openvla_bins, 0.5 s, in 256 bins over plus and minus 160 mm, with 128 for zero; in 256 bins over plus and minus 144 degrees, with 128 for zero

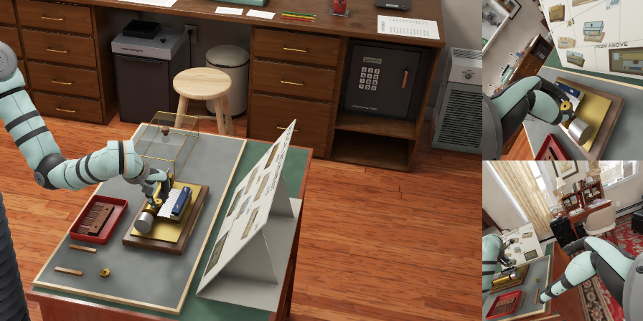R -560 166 1133, 49 -10 87, 80 45 -40, 81, tips 13 -10 103, 18 89 104, 3 90 105. L -204 101 1490, -4 82 57, -58 44 -69, 16, tips 13 -26 104, 18 -54 105, 3 -54 105. Base. Camera 1894, 4 -81 -58

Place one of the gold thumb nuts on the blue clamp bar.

129 128 128 128 128 128 255 128 128 128 128 128 128 128 128 128 168 92 189 129 113 118 3 128 128 128 128 128 128 128 128 128 128 128 128
